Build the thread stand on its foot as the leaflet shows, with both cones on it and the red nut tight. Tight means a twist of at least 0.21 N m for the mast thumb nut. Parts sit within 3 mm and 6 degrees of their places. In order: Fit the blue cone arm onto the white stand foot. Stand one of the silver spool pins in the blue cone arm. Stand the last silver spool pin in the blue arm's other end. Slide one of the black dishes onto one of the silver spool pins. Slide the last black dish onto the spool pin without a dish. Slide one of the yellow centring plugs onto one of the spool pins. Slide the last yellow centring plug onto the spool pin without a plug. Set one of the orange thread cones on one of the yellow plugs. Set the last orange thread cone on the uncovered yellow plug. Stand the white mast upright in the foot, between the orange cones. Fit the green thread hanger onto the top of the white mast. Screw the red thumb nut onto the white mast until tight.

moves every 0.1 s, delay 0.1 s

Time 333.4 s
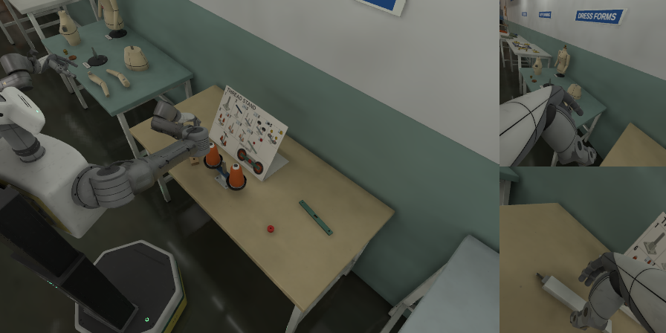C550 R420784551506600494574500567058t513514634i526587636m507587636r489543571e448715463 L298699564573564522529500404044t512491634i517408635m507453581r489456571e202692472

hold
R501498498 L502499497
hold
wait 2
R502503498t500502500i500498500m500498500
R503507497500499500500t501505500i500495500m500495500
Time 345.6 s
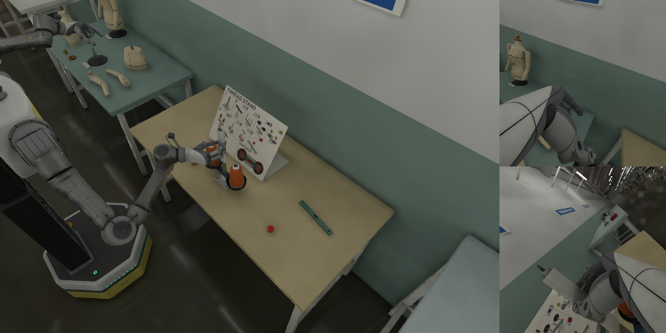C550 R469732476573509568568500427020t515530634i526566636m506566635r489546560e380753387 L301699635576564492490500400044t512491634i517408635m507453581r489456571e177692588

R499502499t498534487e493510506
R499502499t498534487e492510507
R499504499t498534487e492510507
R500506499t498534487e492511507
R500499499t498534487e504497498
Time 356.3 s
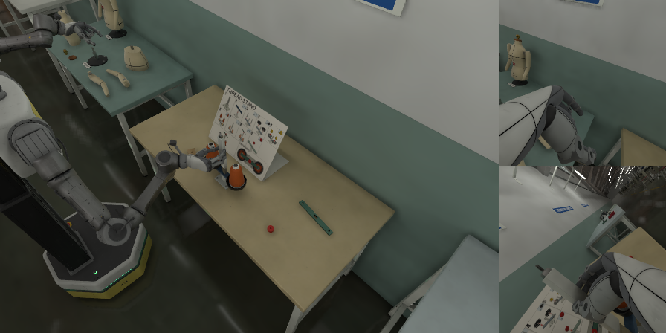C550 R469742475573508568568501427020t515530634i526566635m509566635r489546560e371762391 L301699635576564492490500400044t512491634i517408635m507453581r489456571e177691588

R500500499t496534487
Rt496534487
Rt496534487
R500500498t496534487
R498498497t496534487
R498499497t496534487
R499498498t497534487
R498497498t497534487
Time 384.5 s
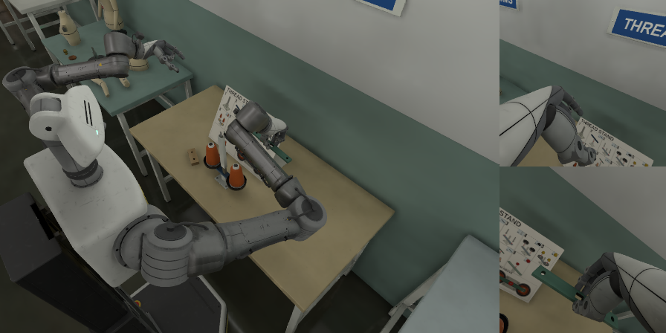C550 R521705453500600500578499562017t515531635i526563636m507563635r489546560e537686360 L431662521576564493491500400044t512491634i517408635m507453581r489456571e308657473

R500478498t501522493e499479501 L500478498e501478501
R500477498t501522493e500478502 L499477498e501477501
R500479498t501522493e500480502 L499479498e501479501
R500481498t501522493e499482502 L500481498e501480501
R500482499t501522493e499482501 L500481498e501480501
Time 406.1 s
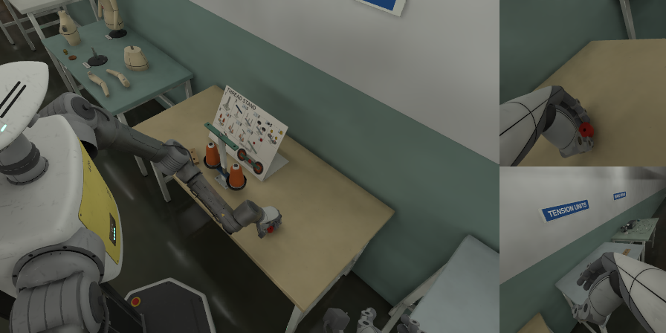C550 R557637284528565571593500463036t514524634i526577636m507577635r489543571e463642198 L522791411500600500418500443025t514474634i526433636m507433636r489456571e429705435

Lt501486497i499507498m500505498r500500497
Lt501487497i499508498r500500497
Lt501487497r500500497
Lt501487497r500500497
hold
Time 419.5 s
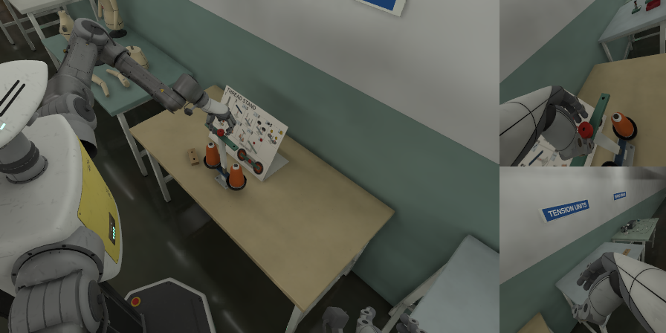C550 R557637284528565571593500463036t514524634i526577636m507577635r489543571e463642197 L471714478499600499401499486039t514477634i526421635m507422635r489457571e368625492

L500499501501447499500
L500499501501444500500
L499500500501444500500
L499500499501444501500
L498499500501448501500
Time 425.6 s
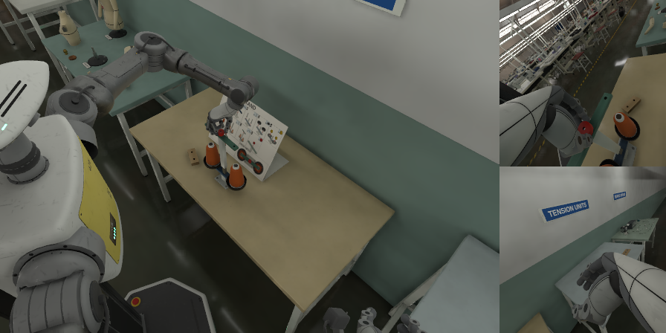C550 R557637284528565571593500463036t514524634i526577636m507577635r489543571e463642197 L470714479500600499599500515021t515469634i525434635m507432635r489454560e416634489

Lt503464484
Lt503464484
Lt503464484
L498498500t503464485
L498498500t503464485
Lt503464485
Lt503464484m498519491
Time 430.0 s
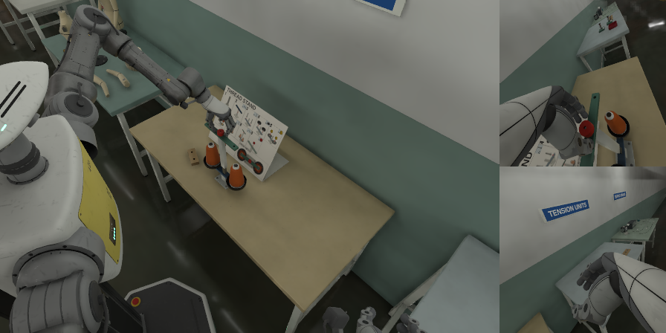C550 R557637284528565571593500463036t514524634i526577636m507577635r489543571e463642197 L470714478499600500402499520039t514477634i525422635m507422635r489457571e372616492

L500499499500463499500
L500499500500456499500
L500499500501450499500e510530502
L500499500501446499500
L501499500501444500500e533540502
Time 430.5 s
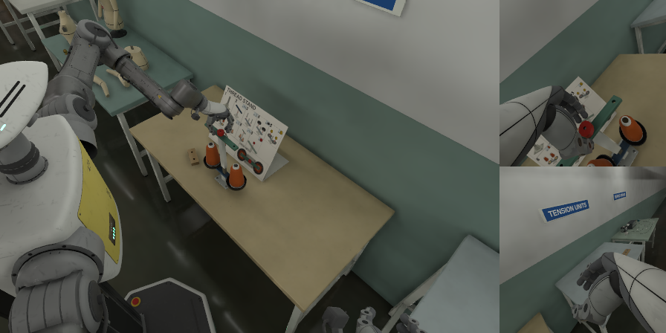C550 R557637284528565571593500463036t514524634i526577636m507577635r489543571e463642197 L470714478500600499408499460039t514477634i525422635m507422635r489457571e370628492

L500501499500444501500
L500500499500444501500
L499499499501449501500e545536493
L498499498501470502500
hold
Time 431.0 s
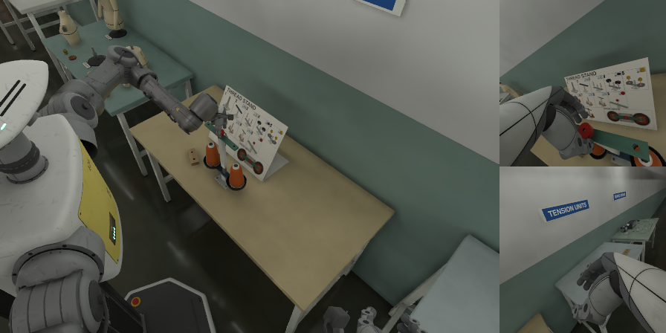C550 R558637284528565571593500463036t514524634i526577636m507577635r489543571e463642198 L471714479502600499488499401039t514477634i525422635m506422635r489457571e389649491

L498499499500499501500
L498499499500500501500
hold
hold
hold
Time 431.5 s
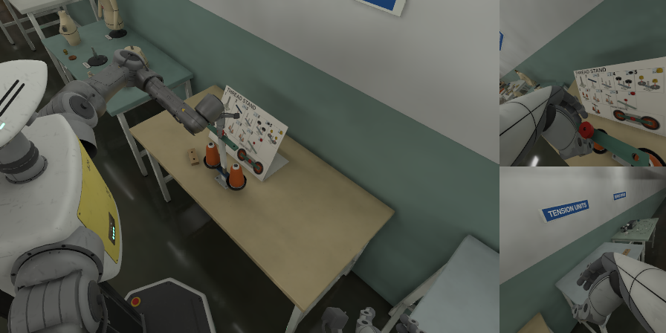C550 R557637284528565571593500463036t514524634i526577636m507577635r489543571e463642197 L471714479501600500505500400039t514477634i525422635m507422635r489457571e392651490

hold
L498500501
hold
hold
L499500500
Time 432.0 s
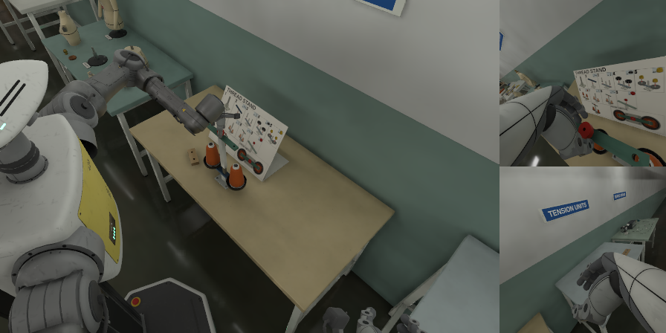C550 R557637284528565571593500463036t514524634i526577636m507577635r489543571e463642197 L471714479500600500505500400039t514477634i525422635m507422635r489457571e392650490

hold
Lt500499500
Lt501496500i500503500m500504500
Lt501495500i500504500m500505500
Lt501495500i500504500m500505500
Lt501496500i500504500m500505500
Lt501496500i500504500m500505500
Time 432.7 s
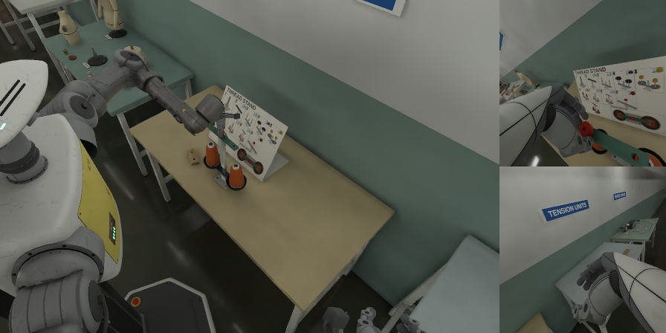C550 R557637284528565571593500463036t514524634i526577636m507577635r489543571e463642197 L471714479500600500505500400031t515472634i525425635m506426635r489457571e392651490

Lt501496500i500504500m500505500
Lt500501500i500504500m500500499
L499500499i500504500m500500499
Li500505500
Lt500496499i500500499m500501500
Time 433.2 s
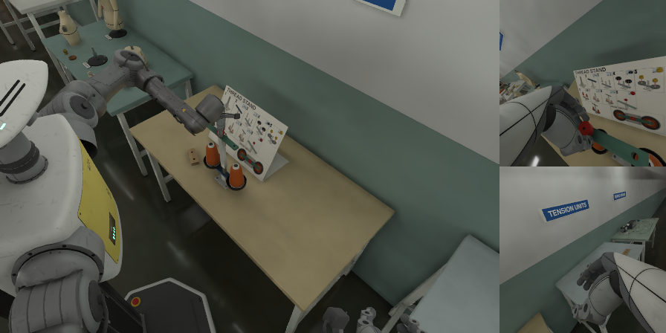C550 R557637284528565571593500463036t514524634i526577636m507577635r489543571e463642197 L471714479500600500505500400026t515472635i525430635m506429635r489457571e392651490

Lt502481495i499505498m500507498r500500498
Lt503474492i499509497m500511496r500500497
Lt502476493i498511497r500500497
Lt502474491i498514495m499514494r500500497
Lt502475491r500500497
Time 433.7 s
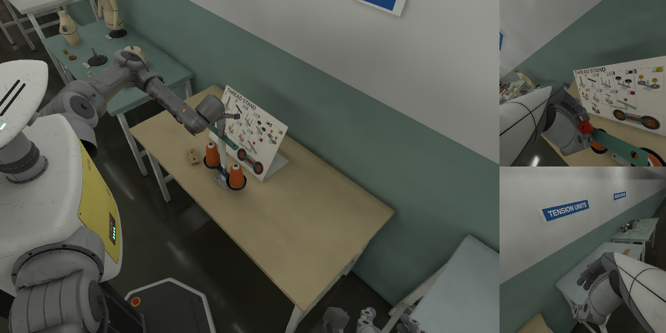C550 R557637284528565571593500463036t514524634i526577636m507577635r489543571e463642197 L471714479500600500505500400022t516468634i526431635m507430635r489457568e392651490

Lt502475491r500500497
Lt502474491i498513496m500512495r500499497
Lt502474491r500499497
L499499500500514500500t502474491r500499497
L499499500500536500500t502474491r500499497
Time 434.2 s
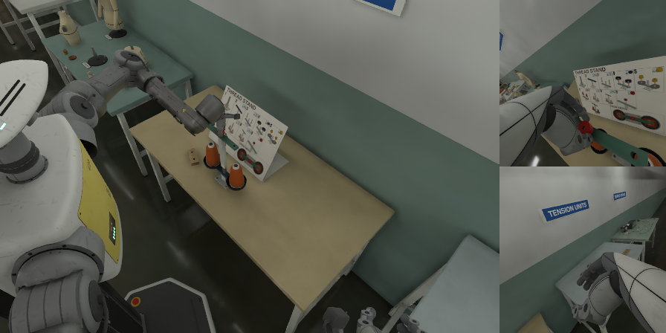C550 R557637284528565571593500463036t514524634i526577636m507577635r489543571e463642197 L471714478500600500505500400021t515468634i526432635m506431635r489456564e392651490

L498499499500551499500t502472490i498514496m500513495
L497499499500556499500t503469488i497516495m500515494r500499499
L497499499500556499500t503465485i497518493m500517492r500498499e464457501
L498499499499556499500t504464484i497519493m500518492
L499499500499555499500t503464484
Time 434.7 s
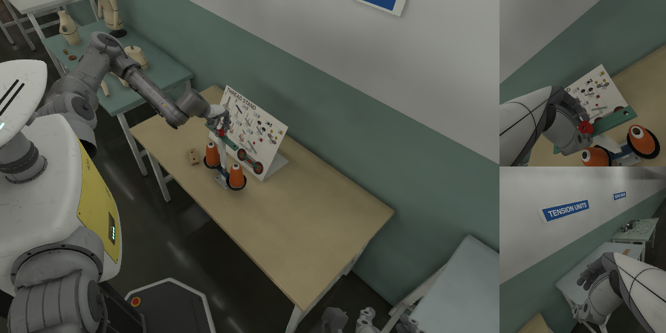C550 R557637284528565571593500463036t514524634i526577636m507577635r489543571e463642197 L471714478500600501428500431021t516468634i526432635m506431635r489454561e374634492

L498500500499552499500t503464484
L498499500499545499500t503464484i496518493
L499499500500534499500t503464484m498518492
L499499501500525499500t503464484
L498499501500522500500t504464484
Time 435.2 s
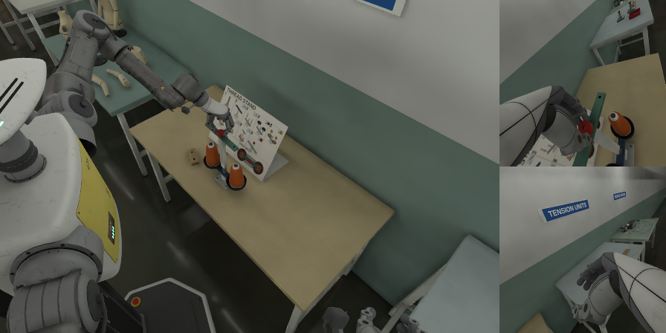C550 R557637284528565571593500463036t514524634i526577636m507577635r489543571e463642198 L471715478500600500401500511021t516468634i526432635m507431635r489453560e371619492

L499499501500521500500t503464485
L499499500500522500500t503465485
L499499499500524501500t503465485
L499499498500526501500t503464485
L499499498500527501500t503464485
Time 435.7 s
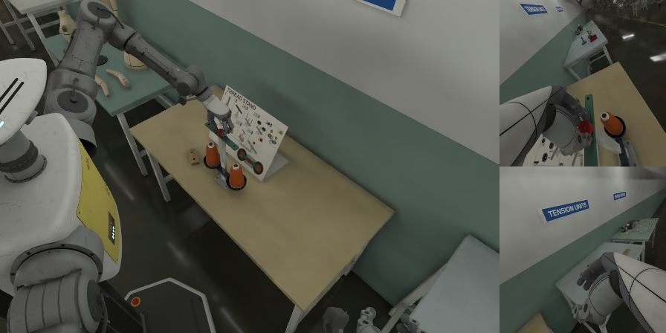C550 R557637284528565571593500463036t514524634i526577636m507577635r489543571e463642198 L470715479501600500413500550021t516468634i526432635m506431635r489453560e379611492

L498499499500529500500t503464485
L498499500500539500500t503465485
L499499499500550501500t503465485
L500499499500555501500t503464485e544524500
L500499500501556501500t503464485
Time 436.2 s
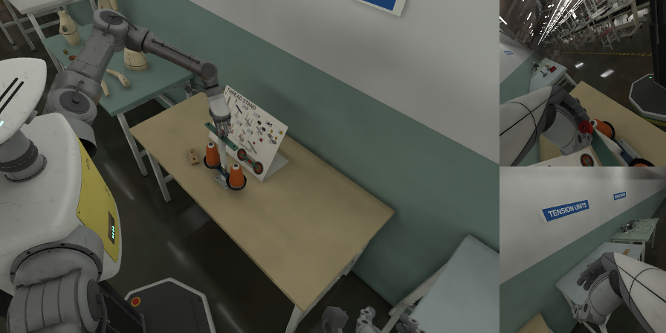C550 R557637284528565571593500463036t514524634i526577636m507577635r489543571e463642197 L470715478502600500454500589021t516468634i525432635m506431635r489453560e389620493

L499499500501556501500t503465485
L498499501501556501500t503465485e543515493
L498499501501556501500t502465485
L498499500502556501500t502465485e534507492
L499499500502556501500t502465485
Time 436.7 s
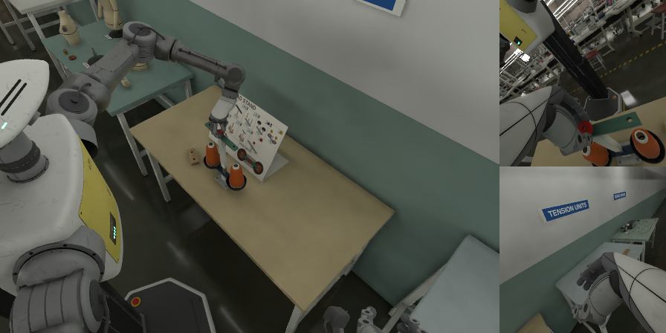C550 R557637284528565571593500463036t514524634i526577636m507577635r489543571e463642197 L470715479502600499561500579021t516468634i525432635m506431635r489453560e410628491

L500498501502556501500t502465485
L500499501502556501500t502465485e515500495
L499499500502552500500t502465485
L499498500502533500500t502465485
Lt502465485
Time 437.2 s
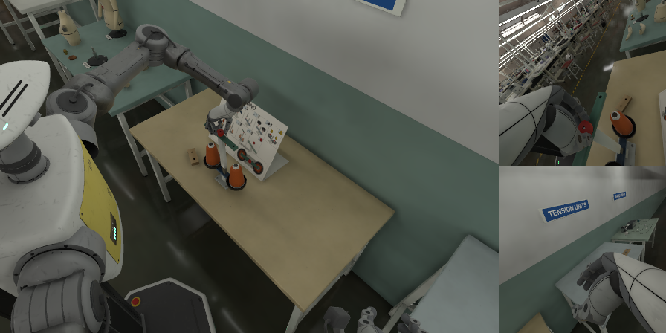C550 R558637284528565571593500463036t514524634i526577636m507577635r489543571e463642197 L470715479501600498600499498021t516468634i525432635m506431635r489453560e418629489

Lt501468487i497517494m500516493
Lt500475491i498513495m500512494
Lt500475491
Lt500475491
Lt500475491m500513495
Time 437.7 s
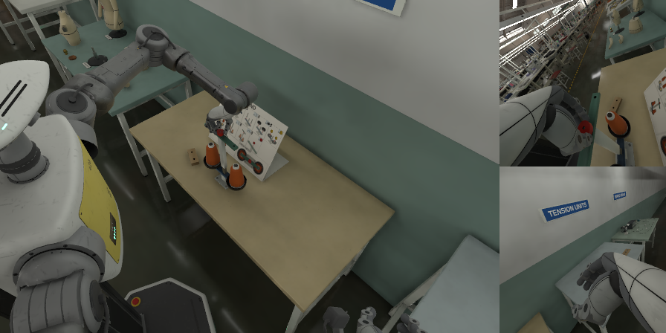C550 R557637284528565571593500463036t514524634i526577636m507577635r489543571e463642197 L471715479500600500598500480021t516468634i526432635m506431635r489453560e418629489

L498498500t499475491
Lt499475491
Lt499475491
Lt499475491
Lt499475491
Lt499487496i499507498m500507497
Lt500500501i500501500m500501500
Lt500501500i500499500m500499500
hold
Lt500499499i500499500m500499500
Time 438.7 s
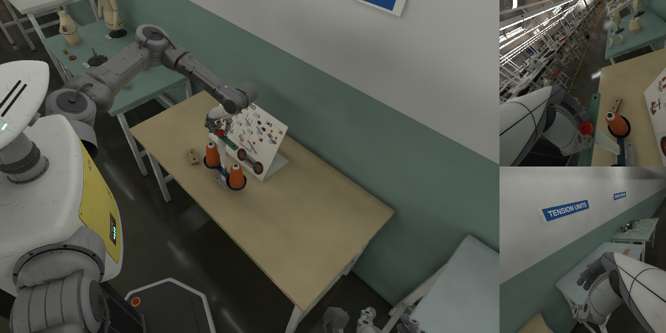C550 R557637284528565571593500463036t514524634i526577636m507577635r489543571e463642197 L470714479500600500598500480025t515471635i526431635m506430635r489453560e418629489

Lt500500499i500499500m500499500
Lt499504500i500495500m500495500
Lt499507500i500492500m500492500r500502505
Lt499506500m500494500
Lt500503500i500497500m500498500r500501506
Lr500501506
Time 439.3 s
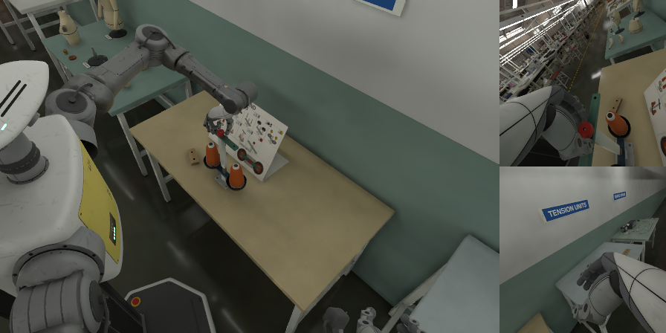C550 R557637284528565571593500463036t514524634i526577636m507577635r489543571e463642197 L470714479500600500598500480039t514477634i526423635m506422635r489455564e418629489

Lr500501505
Lr500501504
Lr500501502
L499499500
hold
L499499500500488500500
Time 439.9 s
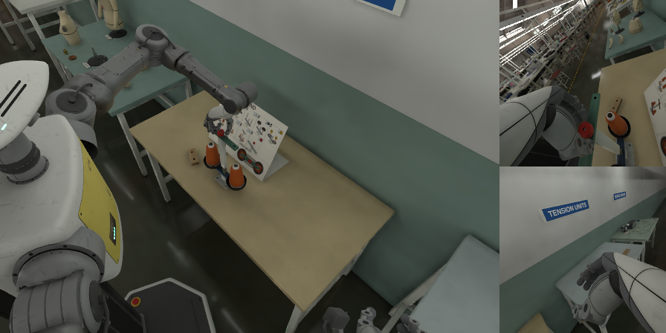C550 R557637284528565571593500463036t514524634i526577636m507577635r489543571e463642197 L470714479500600500598500480039t514477634i526422635m506422635r489457571e418629489

L498500500500465500500
L498500500499449500500
L498500500499445499500e491498503
L498499500499444499500
L498498500499443500500
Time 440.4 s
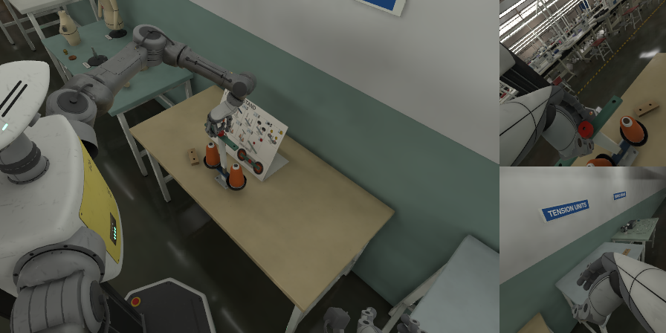C550 R558637284528565571593500463036t514524634i526577636m507577635r489543571e463642197 L470715478500600500590499543039t514477634i526422635m506422635r489457571e416629489

L498498500499443500500
L498499500499444499500e467489507
L498499499499444499500
L499499499499443499500
L499499500500443499500
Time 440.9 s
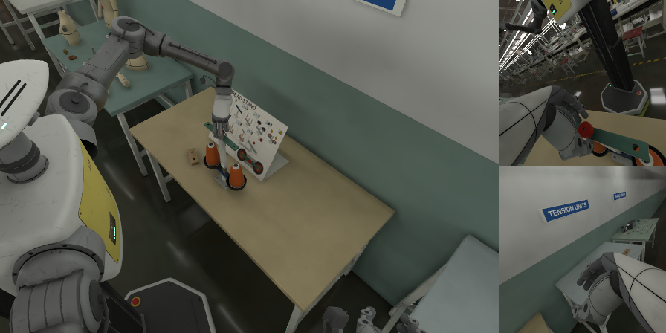C550 R557637284528565571593500463036t514524634i526577636m507577635r489543571e463642197 L470714478500600501497499600039t514477634i526422635m506422635r489457571e400624493

L499499500500443499500e460476499
L498499499499452498500
L499498499499465498500
L500499499500475499500
L500500499500478499500e494488498
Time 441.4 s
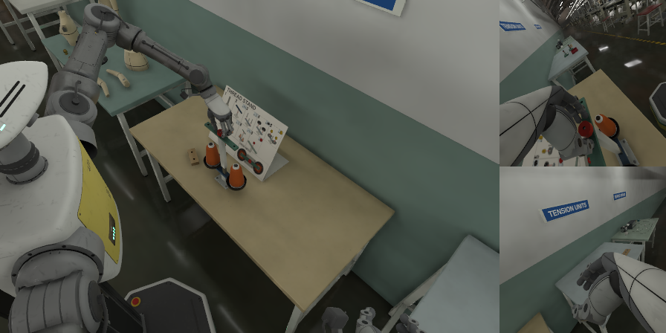C550 R557637284528565571593500463036t514524634i526577636m507577635r489543571e463642197 L470714478500600500423500563039t514477634i526422635m506422635r489457571e382614493

L499500500500478499500
L499499500501479499500
L498498498500481499500
L498498497500482499500
L498500498500482499500
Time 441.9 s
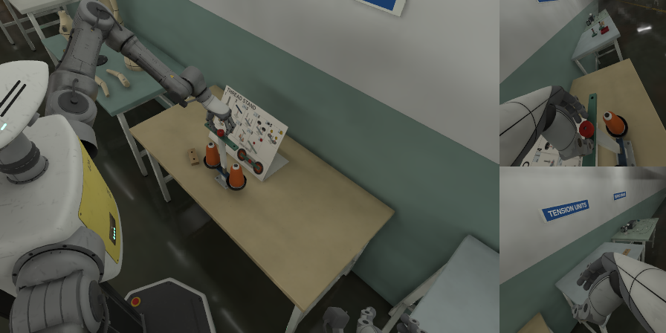C550 R557637284528565571593500463036t514524634i526577636m507577635r489543571e463642197 L470714478499600500404499530039t514477634i526422635m506422635r489457571e377611492

L499500499500482499500
L499500500500482499500
L500500500500477499500
L500500499500462499500
L500499500500449499500e506525502
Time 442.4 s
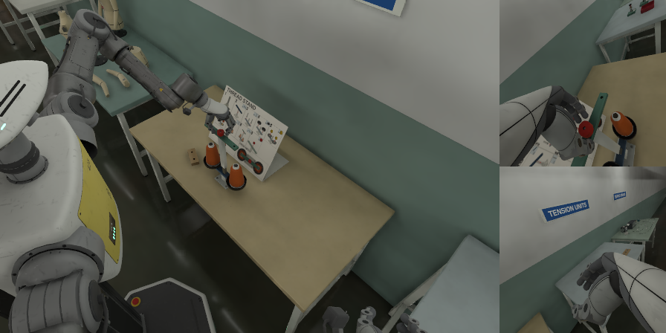C550 R557637284528565571593500463036t514524634i526577636m507577635r489543571e463642197 L470714478499600500401499489039t514477634i526422635m506422635r489457571e371619492

L500498500500445499500
L501499500500444500500
L500500500500443501500e539537502
L500500500500443501500
L499499499501444501500
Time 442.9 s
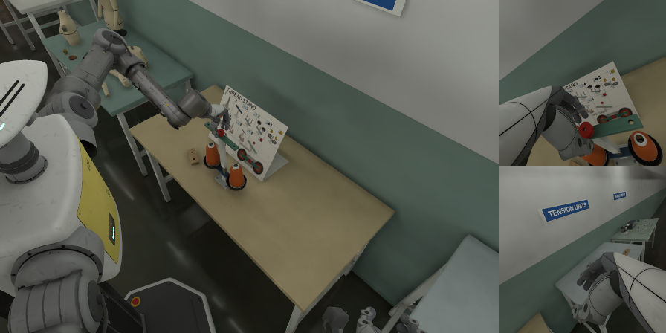C550 R557637284528565571593500463036t514524634i526577636m507577635r489543571e463642197 L471714479502600499459499409039t514477634i526422635m506422635r489457571e380634493

L498500498501452502500e543530494
L498499498501472502500
hold
hold
hold
